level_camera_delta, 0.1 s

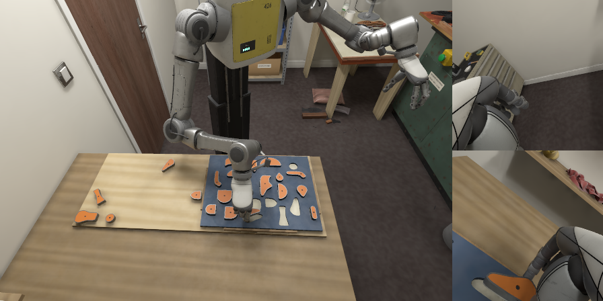R 27 787 386, -1 100 0, -7 0 -100, 17, tips 15 27 134, 17 73 135, 7 48 69, -11 46 60. L 622 575 731, 0 100 0, -51 0 86, 104, tips 9 10 133, 25 -112 135, 6 -113 135, -11 -113 131. Base. Camera 1737, -4 75 65, 100 6 0

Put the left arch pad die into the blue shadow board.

R509510495500497499485t501509498i501491498m500500500r500500500 L500500500 B500500500
